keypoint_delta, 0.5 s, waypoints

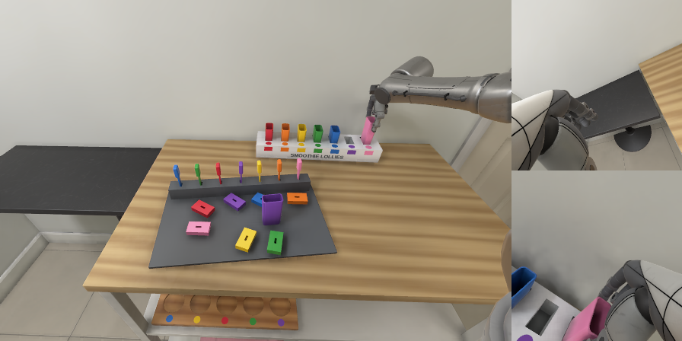R 410 419 774, 0 100 1, 9 -1 100, 29, tips 13 19 134, 17 81 136, 7 49 67, -11 47 60. L -493 222 285, 0 100 0, 31 0 -95, 104, tips 9 10 133, 25 -112 135, 7 -113 135, -11 -113 131. Base. Head -18 39. Camera 1350, 0 63 77, 100 0 0

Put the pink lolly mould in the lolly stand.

R500539500501500515499500485t504529493i503471493m500500500r500500500 L500500500500500501500500501 B500500500 E501500
